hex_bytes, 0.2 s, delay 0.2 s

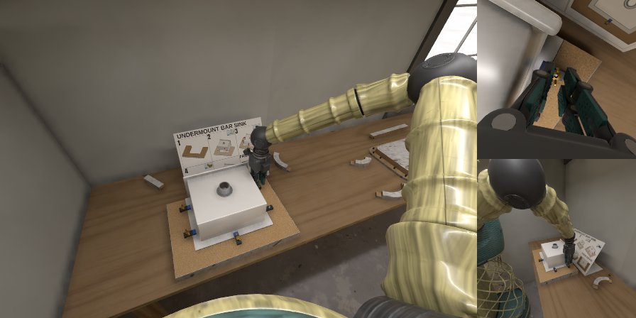R 88 671 623, 0 100 0, 86 0 51, 17. Base. Head -19 41. Camera 1608, 0 66 75, 100 0 0

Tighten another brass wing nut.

802802820800800800D91800800800800800
